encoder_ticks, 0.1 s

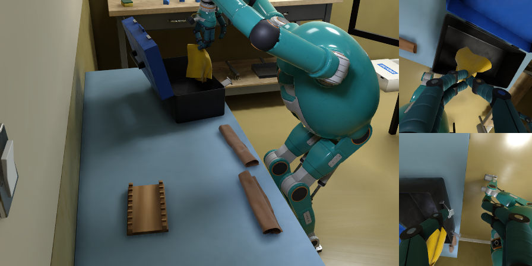R joints 138 123 -82 117 130 -97 -157, 357 -368 201, 4 35 -94, -99 -12 -9, 60, tips 0 -40 146, 12 38 147, -12 37 147. L joints 145 45 -70 81 -66 96 7, 500 -26 278, 9 -20 -98, 39 -89 22, 0, tips 0 9 144, 12 -3 146, -12 -3 145. Torso joints 336. Base. Camera 874 1449 788, -21 -84 -51, -97 24 0
3616,3448,1117,3375,3522,940,256,60,0,-40,146,12,38,147,-12,37,147,3694,2565,1246,2974,1293,3140,2130,0,0,9,144,12,-3,146,-12,-3,145,336,0,0,2048

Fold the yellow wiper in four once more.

3616,3448,1117,3375,3522,941,256,60,0,-40,146,12,38,147,-12,38,147,3688,2514,1254,2929,1282,3118,2091,0,0,-9,135,12,12,138,-12,10,138,336,0,0,2048
